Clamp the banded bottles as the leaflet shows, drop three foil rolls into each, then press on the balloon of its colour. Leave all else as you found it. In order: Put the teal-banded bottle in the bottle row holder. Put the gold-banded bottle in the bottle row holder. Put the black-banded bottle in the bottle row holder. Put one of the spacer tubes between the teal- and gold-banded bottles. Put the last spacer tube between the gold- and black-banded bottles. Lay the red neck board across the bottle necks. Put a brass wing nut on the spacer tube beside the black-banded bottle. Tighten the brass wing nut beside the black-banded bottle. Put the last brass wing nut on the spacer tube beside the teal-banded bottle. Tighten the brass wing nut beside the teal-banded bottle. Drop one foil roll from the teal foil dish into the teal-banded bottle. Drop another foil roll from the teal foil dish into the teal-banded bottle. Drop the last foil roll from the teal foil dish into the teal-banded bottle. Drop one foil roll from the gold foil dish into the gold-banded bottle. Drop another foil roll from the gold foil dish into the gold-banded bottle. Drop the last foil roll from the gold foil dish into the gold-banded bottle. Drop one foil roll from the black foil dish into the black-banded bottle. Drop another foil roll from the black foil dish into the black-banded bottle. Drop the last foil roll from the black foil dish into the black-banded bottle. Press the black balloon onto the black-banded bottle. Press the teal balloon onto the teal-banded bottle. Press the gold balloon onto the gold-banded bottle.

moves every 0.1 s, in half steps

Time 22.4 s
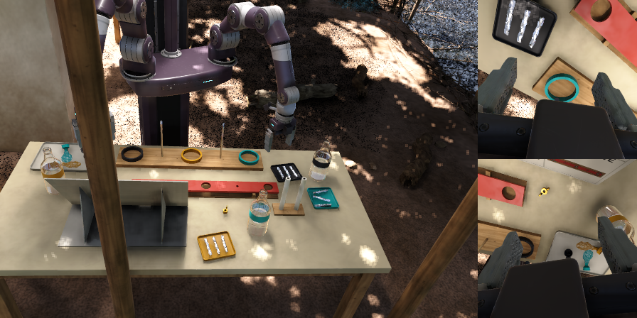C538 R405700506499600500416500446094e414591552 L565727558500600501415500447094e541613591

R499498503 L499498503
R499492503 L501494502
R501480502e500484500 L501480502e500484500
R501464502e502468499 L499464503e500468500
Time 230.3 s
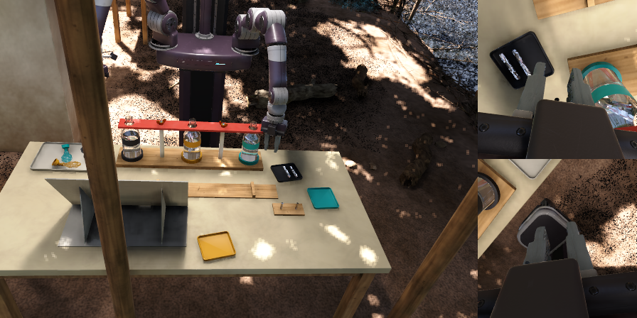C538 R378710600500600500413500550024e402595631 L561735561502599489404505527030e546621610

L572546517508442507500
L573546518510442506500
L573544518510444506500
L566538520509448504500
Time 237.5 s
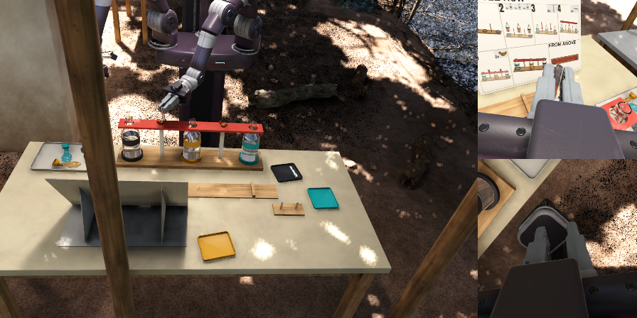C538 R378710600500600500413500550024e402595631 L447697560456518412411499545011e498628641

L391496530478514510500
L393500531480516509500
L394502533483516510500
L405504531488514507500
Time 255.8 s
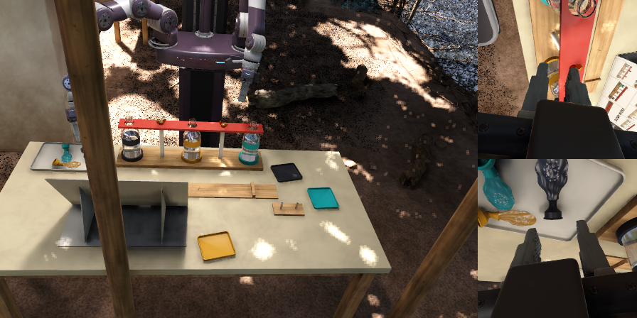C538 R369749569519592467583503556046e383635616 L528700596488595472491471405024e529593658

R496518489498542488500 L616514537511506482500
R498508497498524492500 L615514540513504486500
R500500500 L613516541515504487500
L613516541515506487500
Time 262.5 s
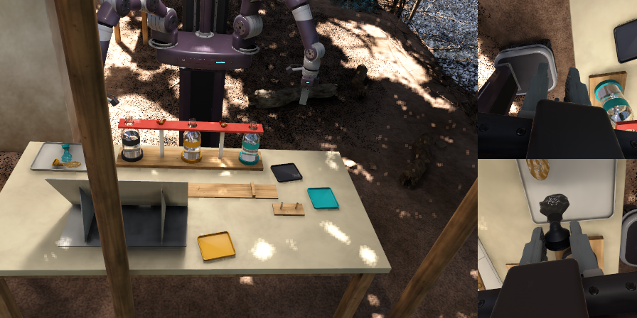C538 R379731564490598481483517597031e402618609 L594709621500600500475500403024e559600653

R514470497484446521500
R512470498486446524500
R515470498487448526500
R517472497487450526500e515472510 Le500502500
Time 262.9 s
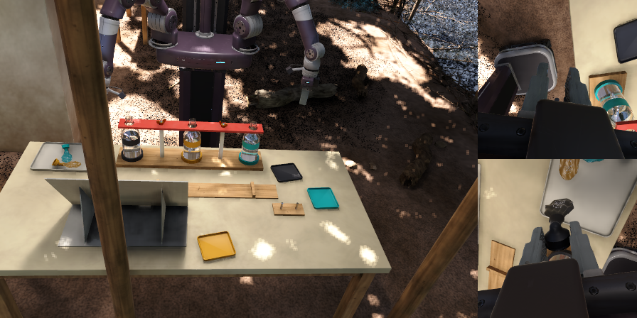C538 R383725563484592465444520580031e406611613 L594709621500600500475500403024e559600653

R518472499485450527500
R518470499483448526500
R522470499481448523500
R526468497479448524500
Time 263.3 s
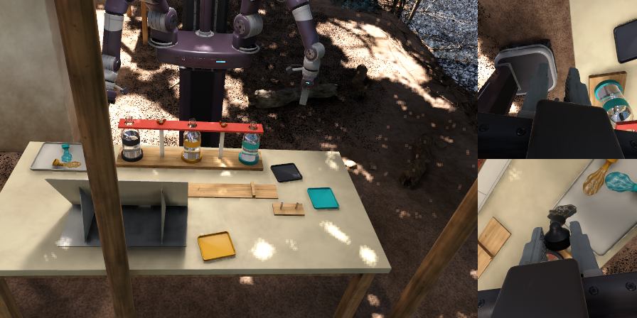C538 R387719562484584447415515550031e408607616 L594709621500600500475500403024e559601653

R529468498476450523500
R532466500472450520500
R538468501469452518500
R543470503465454515500
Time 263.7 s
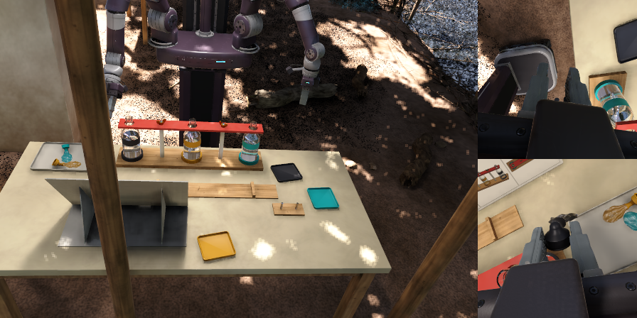C538 R395712562495569427401507514031e407605620 L594709621500600500475500403024e559601653

R549472504462454510500
R553480509460456507500
R561490514455458502500
R565500518454460496500
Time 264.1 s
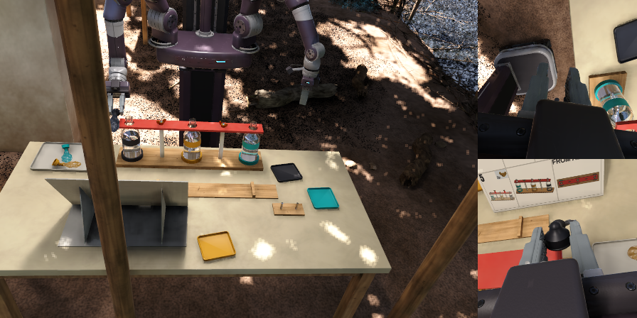C538 R408709564518544412402502481031e402612621 L594709621500600500475500403024e559601653

R564510523459466493500
R557518523466474492500
R535514517478484494500
hold
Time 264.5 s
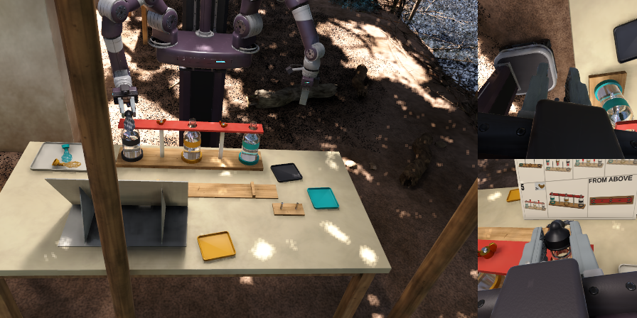C538 R417711567534525409406500465031e396627619 L594709621500600500475500403024e559601653

hold
hold
hold
hold
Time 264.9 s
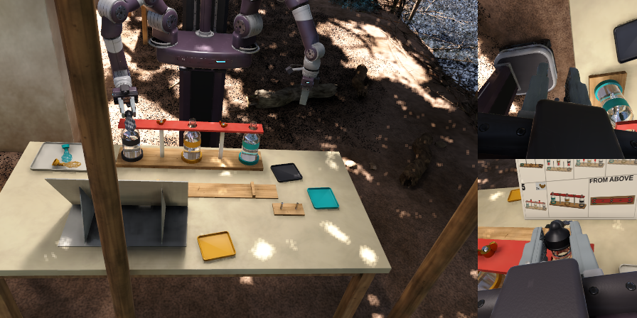C538 R417711567534525409406501465031e396628619 L594709621500600500475500403024e559601653

R497500499
hold
hold
hold
R501502502
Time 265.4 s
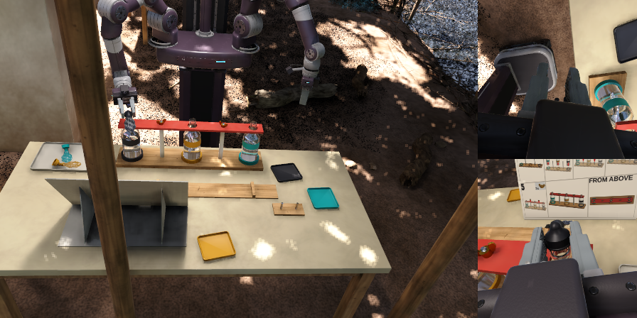C538 R417711567534525409406501465031e396628619 L594709621500600500475500403024e559601653

R501506502
R499508503497500499500
R500510504
R500508507496500498500
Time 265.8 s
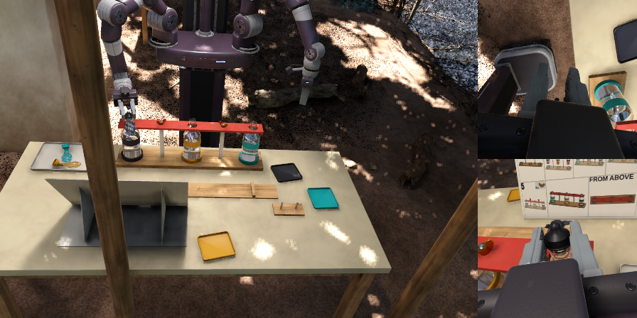C538 R417714567534524409406501465031e395631618 L594709621500600500475500403024e559601653

R498506508495500499500e488520495 Le500502500
R496504509494500497500
R498504508491500496500
R499502505483500494500
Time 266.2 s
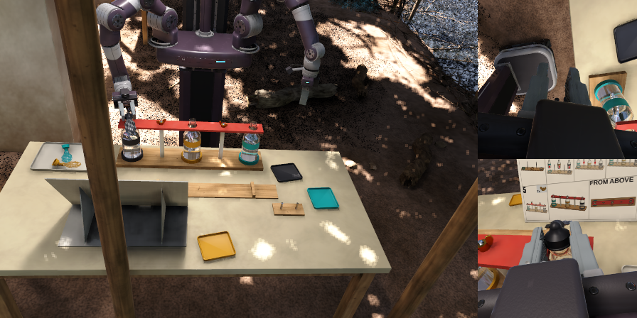C538 R417715568535517408406501465031e393635618 L594709621500600500475500403024e558601653

R499502505477500492500
R499504503477500492500
R499506503483502494500
R501506502488502495500
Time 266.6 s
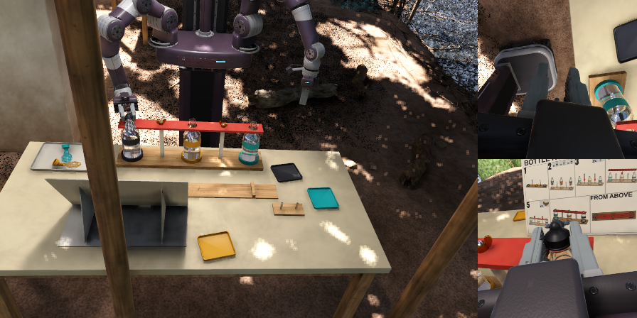C538 R417716568535502406406501465031e392646618 L594709621500600500475500403024e558601653

R501508502492500498500
R500508500495500499500
hold
R499500503
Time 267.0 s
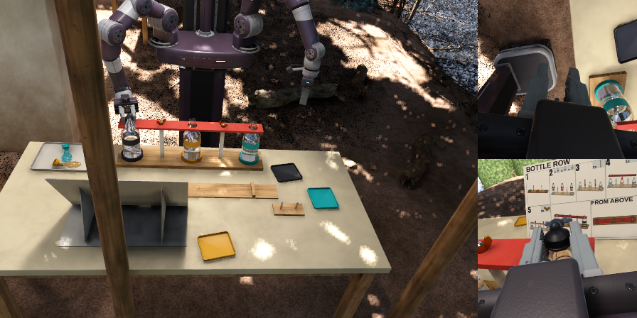C538 R417716568535497406406501465031e392650617 L594709621500600500475500403024e558601653

R498500504503500501500
hold
hold
hold
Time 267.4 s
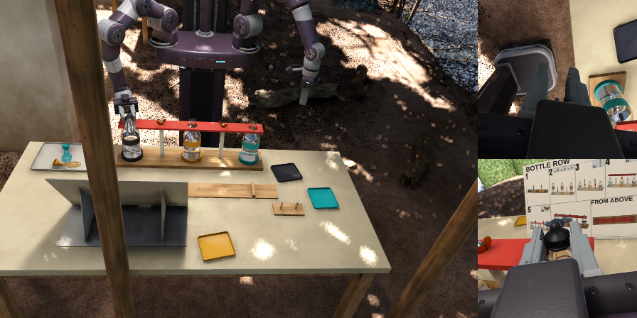C538 R417716568535497406406501465031e392650617 L594709621500600500475500403024e558601653

hold
R499498503505500501500
hold
R500496504
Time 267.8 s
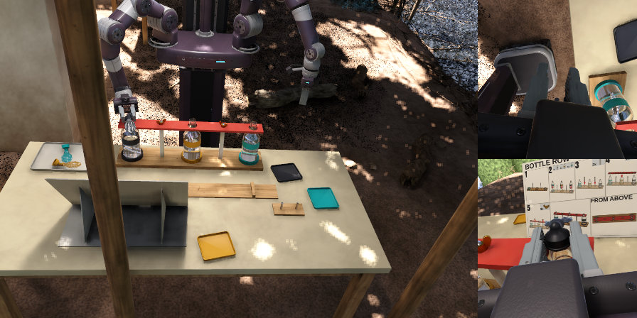C538 R417716568535499406406501465031e392649617 L594709621500600500475500403024e558601653

hold
hold
R499498503500500500500
hold
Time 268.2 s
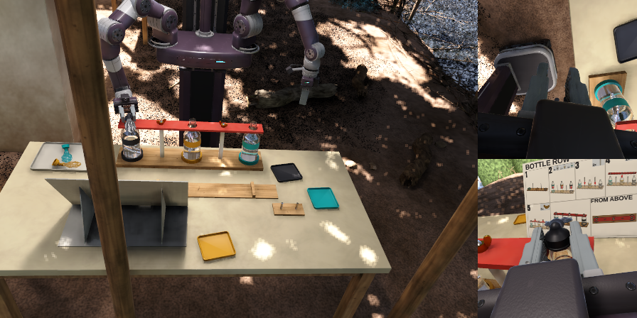C538 R417716568535499406406501465031e392649618 L594709621500600500475500403024e558601653

hold
R501498502
R501498502500500500500
R499498503
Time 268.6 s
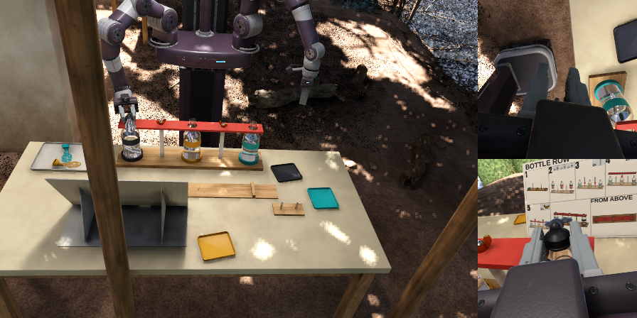C538 R417716568535499406406501465031e392649617 L594709621500600500475500403024e558601653

hold
hold
R501498502500500500517
hold
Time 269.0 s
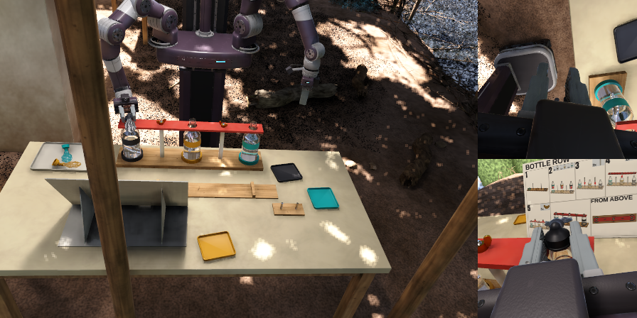C538 R417716568535499406406501465031e392649617 L594709621500600500475500403024e558601653

hold
hold
hold
hold
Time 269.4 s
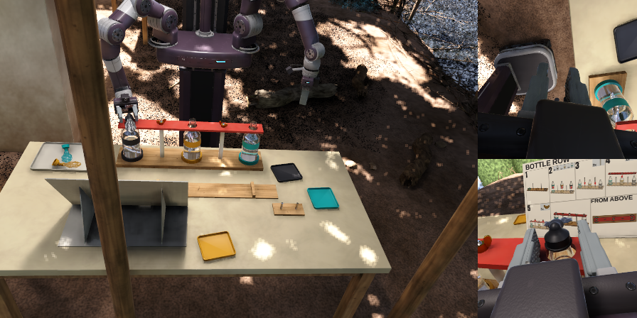C538 R417716568535499406406501465048e392649617 L594709621500600500475500403024e558601653

hold
hold
hold
hold
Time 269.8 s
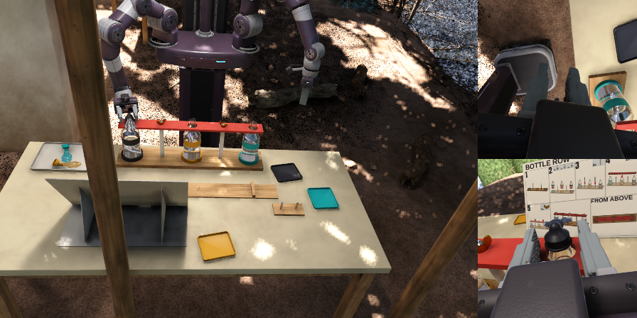C538 R417716568535499406406501465048e392649617 L594709621500600500475500403024e558601653

R499498503
R500498504503500501500
hold
R501498502500500500500
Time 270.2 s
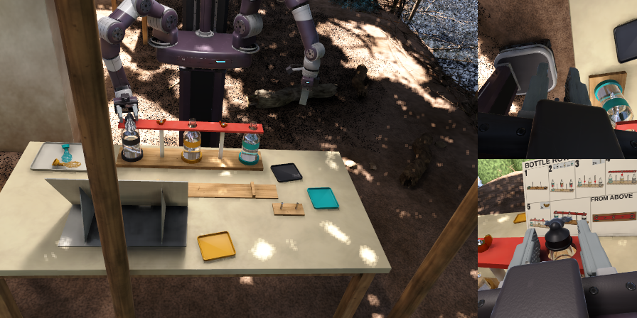C538 R417716569535500406406501465048e392648618 L594709621500600500475500403024e558601653

hold
R499498503
R493496520
R483494547497500499500
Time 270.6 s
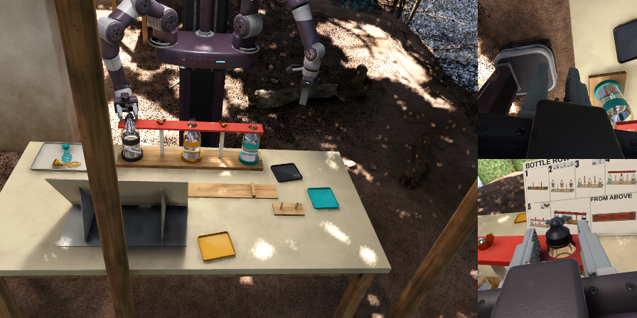C538 R416716571535500406406501465048e391648619 L594709621500600500475500403024e558601653

R473496570
R467498588
R470498597499498498500
R479498600502498499500
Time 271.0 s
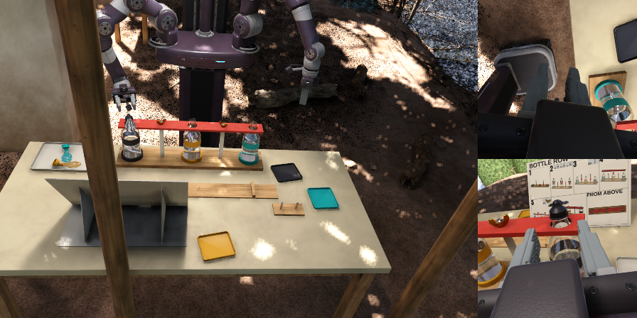C538 R410716590535499406406501465048e378649634 L594709621500600500475500403024e558601653

R488498592500498500500
R497498583496498500500
R500498557
R500498525497500499500
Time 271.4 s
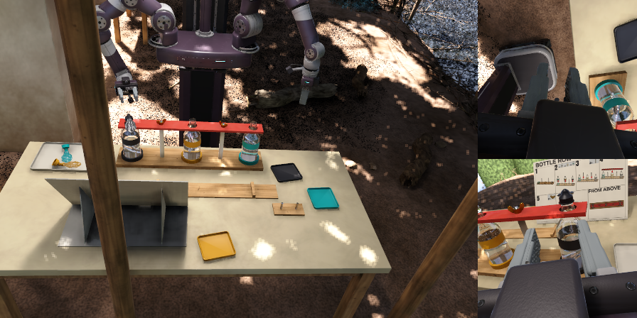C538 R409715604535497406406501465048e370651654 L594709621500600500475500403024e559601653

hold
hold
hold
hold
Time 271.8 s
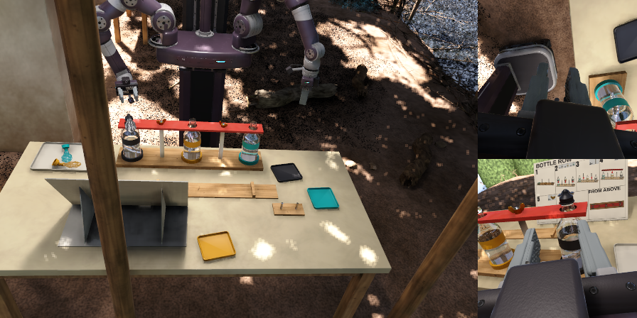C538 R409715604535497406406501465048e370651654 L594709621500600500475500403024e558601653

B501499500
B506495500
B514487500
B523477500
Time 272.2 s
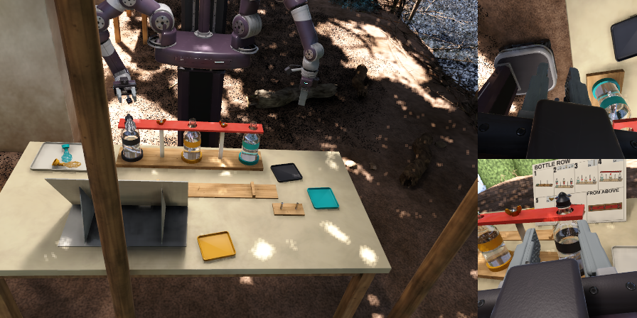C538 R407715601535496406406500465048e368651652 L592709618499600499475499403024e556601650

B532469500
B539463500
B543458500
B545456499
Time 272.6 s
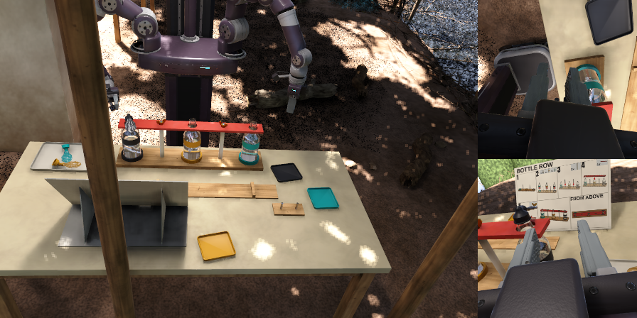C538 R391715582535497406406501465048e355651635 L576709598500600500475500403024e543601633

B546455499
B545457500
B541461500
B535467500
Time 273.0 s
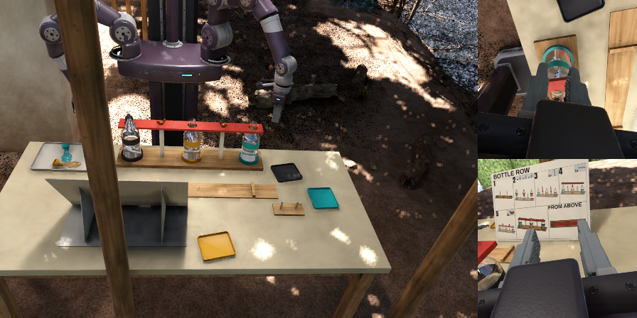C538 R375716561535497406406501465048e338651614 L560709578500600500475500403024e527601612

B527474500
B518482500
B509491500
hold
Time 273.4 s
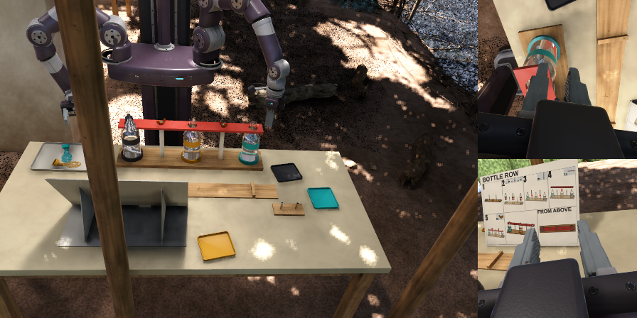C538 R369716554535497406406501465048e331651605 L554709571500600500475500403024e519601603

hold
hold
hold
hold
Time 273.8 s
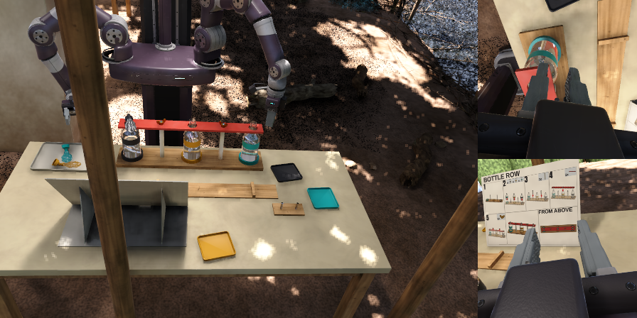C538 R370715555535497406406501465048e331651605 L555709571500600500475500403024e519601603

hold
hold
hold
R491508496513508506500
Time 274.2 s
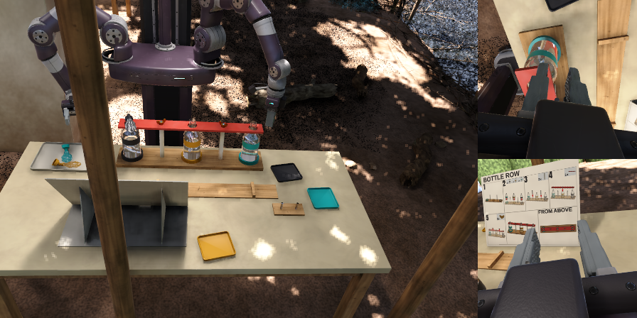C538 R370716555534498406406501466048e331651605 L555709571500600500475500403024e519601603

R479516491528518512500
R473522490538522518500
R473524493543522524500
R475524496546518529500
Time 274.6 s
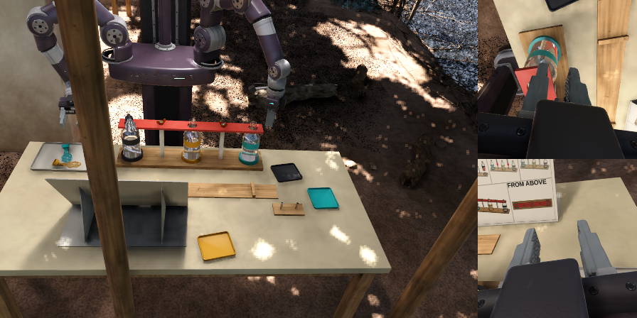C538 R364721553518528406402494480048e334641602 L555709571500600500475500403024e519601603

R476524498547512531500
R477524500547506533500
R479524503547500533500
R480524505547496533500
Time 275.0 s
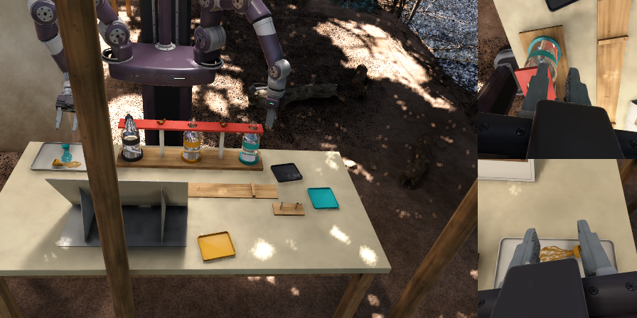C538 R359726553504561421405478478048e342625593 L555709571500600500475500403024e519601603

R481522506546492536500
R482522508545488534500
R480522509547486533500
R479522512549484530500
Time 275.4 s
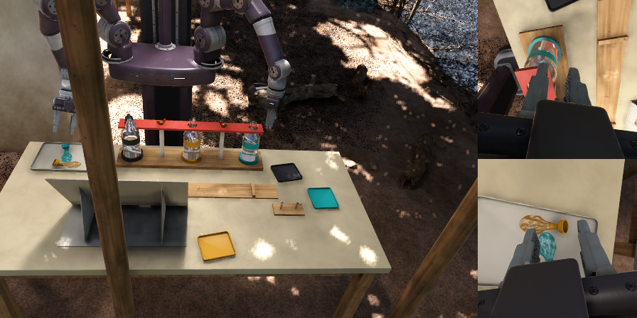C538 R355732554492583444415465460048e354616584 L555709571500600500475500403024e519601603

R478524515551484524500
R479528516556486517500
R481530520557492507500
R489530520551504489500
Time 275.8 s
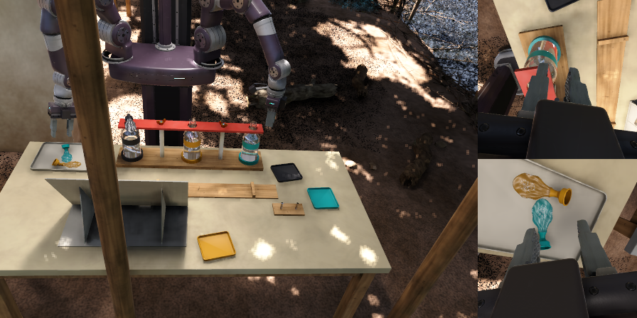C538 R350738559488597479422478442048e361612577 L555709571500600500475500403024e519601603

R494530522543516475500
R494530522539528471500
R494528522537534472500
R499526522535538477500
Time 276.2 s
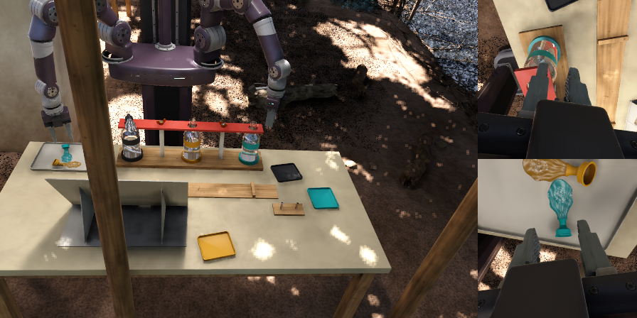C538 R349744563507599508410510458048e356618572 L555709571500600500475500403024e519601603

R500526523537536484500
R497524523540518505500
R490520522541496527500
R487514517529482539500
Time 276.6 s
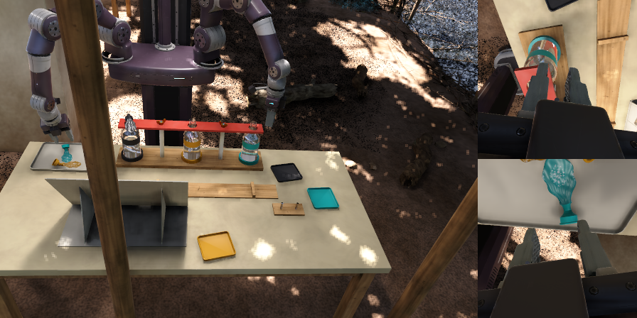C538 R348749567500594535405512470048e357627565 L555709571500600500475500403024e519601603

R489508509515480538500
R493502504507486524500
hold
hold
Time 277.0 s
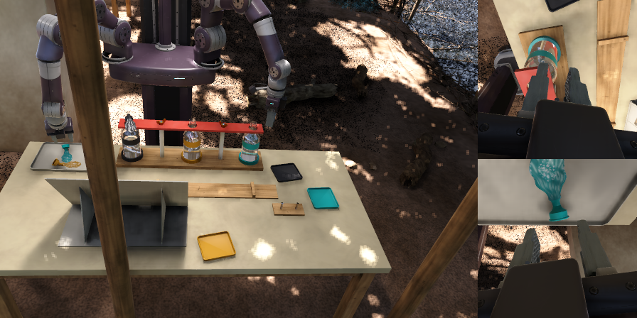C538 R347750568485591539407500463048e364630561 L555709571500600500475500403024e519601603

hold
R497514511510498506503
R491526521521496509500
R490532527528498512495
